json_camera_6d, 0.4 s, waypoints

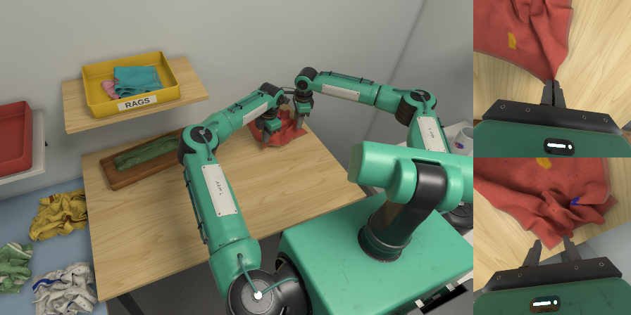R 256 -150 1303, -1 66 75, -6 -75 66, 46. L 112 -72 1214, -1 67 74, 52 64 -57, 2. Base. Camera 921, 1 -67 -74
{"right": {"position": [0.256, -0.150, 1.303], "rotation": [-0.998, 0.042, -0.047, -0.063, -0.749, 0.660], "gripper": 0.046}, "left": {"position": [0.112, -0.072, 1.214], "rotation": [0.857, -0.374, 0.355, 0.515, 0.639, -0.571], "gripper": 0.002}, "base": [0.000, 0.000, 0.000]}

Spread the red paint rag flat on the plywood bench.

{"right": {"position": [0.264, -0.150, 1.306], "rotation": [-0.979, 0.146, -0.142, -0.204, -0.734, 0.648], "gripper": 0.046}, "left": {"position": [0.112, -0.072, 1.214], "rotation": [0.858, -0.373, 0.354, 0.514, 0.639, -0.572], "gripper": 0.000}, "base": [0.000, 0.000, 0.000]}
